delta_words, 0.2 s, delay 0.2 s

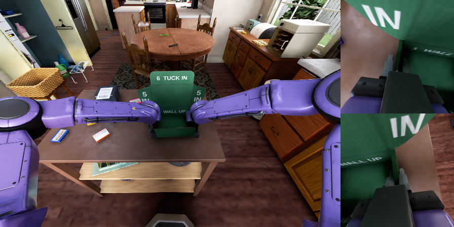R 123 512 467, 1 81 59, 100 -5 5, 14. L -102 516 468, -8 81 58, 100 7 5, 24. Base. Head 2 46. Camera 1351, 0 71 70, 100 0 0

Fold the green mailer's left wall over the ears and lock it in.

R down 12 away 2 tipnear 1 tipright 1 close 4 L left 2 down 17 away 4 tipaway 0 close 1 B500500500
